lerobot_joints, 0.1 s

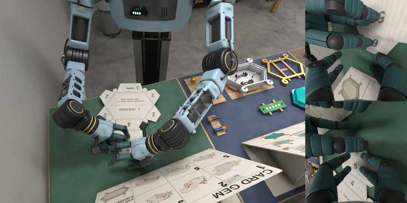R joints 30 13 -19 81 57 -89 101, 534 -77 26, 6 62 -78, 20 -77 -60, 22, tips 19 -20 131, 19 18 130, -19 16 130, -19 -20 131. L joints 55 8 -57 54 86 -54 -60, 602 -69 44, 16 -74 -65, -7 65 -75, 65, tips 18 41 131, 19 -40 131, -19 -40 131, -19 40 131. Torso joints 732. Base. Camera 778 33 654, -57 -1 -82, -5 100 2
{"right_j1.pos": 30.4, "right_j2.pos": 13.4, "right_j3.pos": -19.2, "right_j4.pos": 80.6, "right_j5.pos": 57.1, "right_j6.pos": -89.0, "right_j7.pos": 101.2, "right_grip.pos": 19, "right_thumb_x.pos": 18.6, "right_thumb_y.pos": -20.1, "right_thumb_z.pos": 131.3, "right_index_x.pos": 18.6, "right_index_y.pos": 17.7, "right_index_z.pos": 130.3, "right_middle_x.pos": -18.6, "right_middle_y.pos": 15.5, "right_middle_z.pos": 129.6, "right_ring_x.pos": -18.6, "right_ring_y.pos": -20.2, "right_ring_z.pos": 131.3, "left_j1.pos": 55.4, "left_j2.pos": 8.5, "left_j3.pos": -56.9, "left_j4.pos": 53.6, "left_j5.pos": 85.8, "left_j6.pos": -54.4, "left_j7.pos": -59.7, "left_grip.pos": 58, "left_thumb_x.pos": 18.4, "left_thumb_y.pos": 40.6, "left_thumb_z.pos": 131.0, "left_index_x.pos": 18.6, "left_index_y.pos": -40.2, "left_index_z.pos": 130.9, "left_middle_x.pos": -18.6, "left_middle_y.pos": -40.3, "left_middle_z.pos": 130.9, "left_ring_x.pos": -18.6, "left_ring_y.pos": 40.2, "left_ring_z.pos": 131.5, "t1.pos": 732.1, "forward.pos": 0.0, "left.pos": 0.0, "turn_left.pos": 0.0}

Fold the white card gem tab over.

{"right_j1.pos": 35.9, "right_j2.pos": 11.3, "right_j3.pos": -20.0, "right_j4.pos": 71.5, "right_j5.pos": 58.0, "right_j6.pos": -92.9, "right_j7.pos": 102.9, "right_grip.pos": 22, "right_thumb_x.pos": 18.6, "right_thumb_y.pos": -19.5, "right_thumb_z.pos": 131.2, "right_index_x.pos": 18.6, "right_index_y.pos": 20.2, "right_index_z.pos": 131.2, "right_middle_x.pos": -18.6, "right_middle_y.pos": 27.0, "right_middle_z.pos": 133.1, "right_ring_x.pos": -18.6, "right_ring_y.pos": -20.1, "right_ring_z.pos": 131.3, "left_j1.pos": 55.5, "left_j2.pos": 8.3, "left_j3.pos": -56.8, "left_j4.pos": 53.3, "left_j5.pos": 85.9, "left_j6.pos": -54.5, "left_j7.pos": -59.7, "left_grip.pos": 58, "left_thumb_x.pos": 18.5, "left_thumb_y.pos": 40.1, "left_thumb_z.pos": 131.0, "left_index_x.pos": 18.6, "left_index_y.pos": -40.4, "left_index_z.pos": 130.8, "left_middle_x.pos": -18.6, "left_middle_y.pos": -40.9, "left_middle_z.pos": 131.6, "left_ring_x.pos": -18.6, "left_ring_y.pos": 40.6, "left_ring_z.pos": 131.5, "t1.pos": 731.7, "forward.pos": -0.1, "left.pos": 0.0, "turn_left.pos": 0.0}
